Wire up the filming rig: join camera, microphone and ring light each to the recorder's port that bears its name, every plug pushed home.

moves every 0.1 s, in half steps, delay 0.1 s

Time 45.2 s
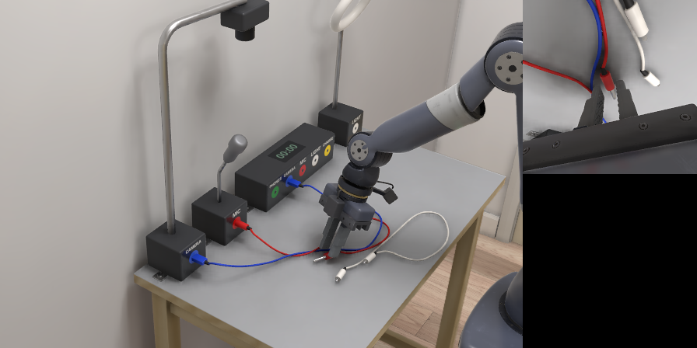C533 R538747557470594483550500413021e606629540

R503510500
R506506502
R509502505
R511500506
R509498505
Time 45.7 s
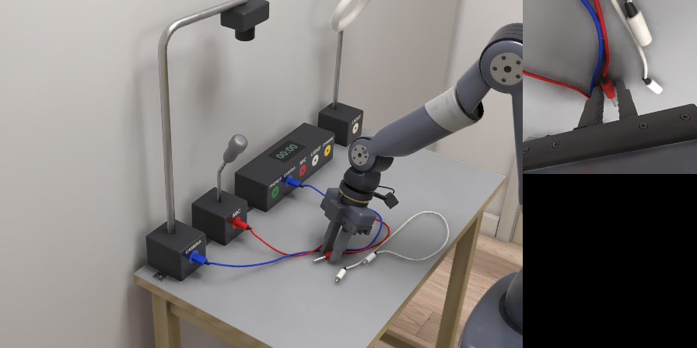C533 R539749558470594483550500413021e606629541

R507498504
hold
hold
R502500501500500500479
hold
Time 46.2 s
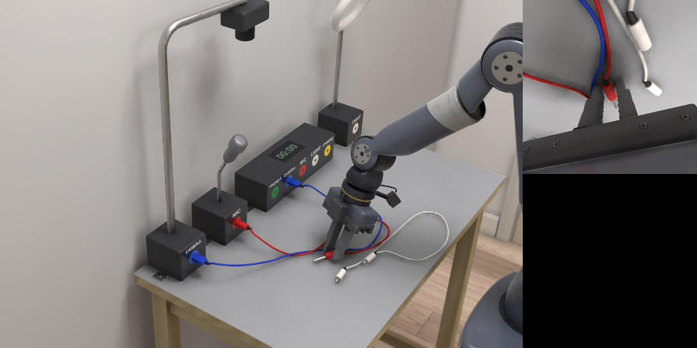C533 R540749558470594483550500413021e607629541

hold
hold
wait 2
R500492500
R503482500500502500500
R509470505500506500500
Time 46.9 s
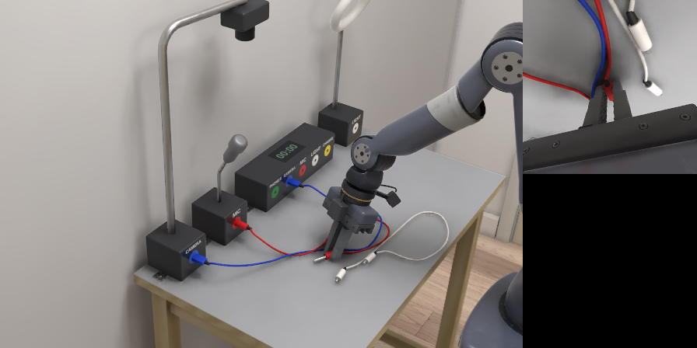C533 R540748558470594483550500413012e607629541

R515458510500512500500
R526450522500524500500
R536446535500534500500
R539452550500544500500
R538460564500554500500
